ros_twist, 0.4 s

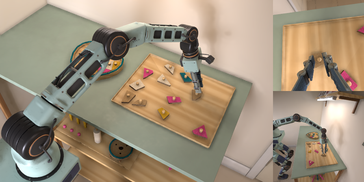R 684 -312 70, 6 -36 -93, -98 -18 0, 26. Base. Camera -189 -450 974, 58 30 -75, 50 -87 4

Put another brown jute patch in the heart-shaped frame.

twist: {linear: {x: 0.001, y: 0.000, z: -0.009}, angular: {x: 0.00, y: 0.00, z: 0.00}}
gripper: {position: 0.026}
cmd_vel: {linear: {x: 0.000, y: 0.000}, angular: {z: 0.000}}
